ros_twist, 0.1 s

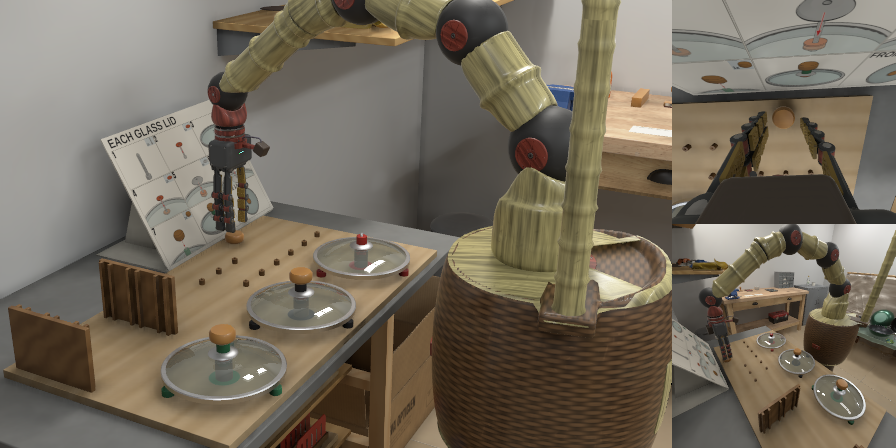R 706 -270 73, -2 1 -100, -17 -99 0, 54. Base. Camera -52 1391 772, 28 -89 -37, -95 -30 1

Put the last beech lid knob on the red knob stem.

twist: {linear: {x: -0.001, y: 0.001, z: -0.012}, angular: {x: 0.00, y: 0.00, z: 0.00}}
gripper: {position: 0.054}
cmd_vel: {linear: {x: 0.000, y: 0.000}, angular: {z: 0.00}}
